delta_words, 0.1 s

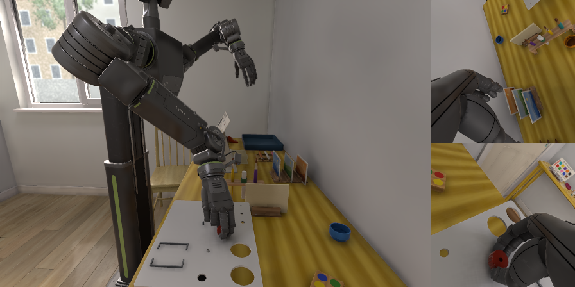R 17 305 414, 1 100 0, 24 0 -97, 17, tips 8 24 104, 21 53 105, 5 55 105, -8 36 47, -18 35 43. L 115 -34 945, 15 88 45, -41 -36 84, 81, tips 13 10 103, 18 -89 104, 3 -90 105, -11 -90 102, -24 -88 86. Base. Camera 406, 0 25 97, 100 0 0

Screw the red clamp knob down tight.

R left 1 cw 19 close 15t515529487i497487495m499485493r500500500l501499501 L right 0 tipaway 0 B500500500
